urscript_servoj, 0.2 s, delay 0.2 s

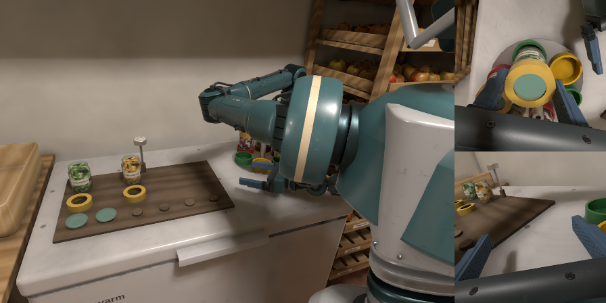R joints 56 -16 -104 64 -96 -12 -21, 340 363 47, 11 99 -10, 99 -11 0, 108. L joints 75 50 -68 92 80 -100 -96, 501 282 128, 1 0 -100, -71 71 -1, 59. Torso joints 405. Base. Camera -413 219 506, 85 25 -45, 31 -95 5
servoj([0.9808, -0.2732, -1.8183, 1.1195, -1.6828, -0.2010, -0.3707]) # right
rq_move(4) # right
servoj([1.3090, 0.8713, -1.1820, 1.6050, 1.4046, -1.7528, -1.6720]) # left
rq_move(118) # left
set_torso([0.405])
set_base([0.000, 0.000, 0.0000])

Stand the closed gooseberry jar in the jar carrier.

servoj([0.9801, -0.2726, -1.8175, 1.1204, -1.6823, -0.2006, -0.3728]) # right
servoj([1.2598, 0.8677, -1.1972, 1.5948, 1.3707, -1.6991, -1.6813]) # left
rq_move(140) # left
set_base([0.000, 0.000, 0.0001])
